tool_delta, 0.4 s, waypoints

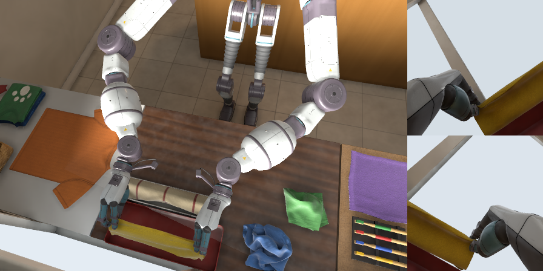R -359 875 124, -20 65 -74, -17 -76 -62, 0, tips 21 46 154, 31 65 156, 5 64 155. L -68 877 49, -24 65 -72, 21 76 61, 0, tips 17 -49 153, 28 -65 156, 5 -65 154. Base. Camera 1812, -6 89 45, 100 7 0

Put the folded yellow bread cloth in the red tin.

R498463550501500500500t504535485i498475489m502489494 L498539549500500500500t508468486i500523490m501509495 B500500500
